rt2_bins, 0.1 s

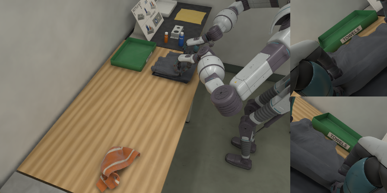R 619 1 83, 19 4 -98, 96 21 20, 2, tips 24 47 152, 24 71 154, 6 68 154. L 594 191 83, 19 -1 -98, -98 0 -19, 4, tips 20 -47 152, 32 -71 155, 5 -70 154. Base. Camera 167 1481 1136, 34 -63 -70, -88 -48 0

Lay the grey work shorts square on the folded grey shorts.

0 123 128 125 128 128 128 255 128 128 128 128 128 128 128 128 128 124 128 126 127 125 128 255 128 128 128 128 128 128 128 128 128 128 128 128
